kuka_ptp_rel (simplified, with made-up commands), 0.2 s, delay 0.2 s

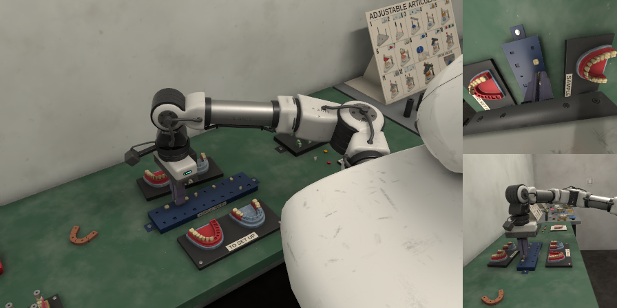R joints 28 99 -82 100 -79 96 -29, 705 194 31, 0 0 -100, 98 22 0, 5. Torso joints 459. Base. Camera -19 338 689, 75 -28 -60, -36 -93 -1

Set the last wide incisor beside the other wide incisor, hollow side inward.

PTP_REL {A1 1.79, A2 0.82, A3 1.84, A4 3.28, A5 1.65, A6 0.76, A7 0.40}
GRIP(0.0)
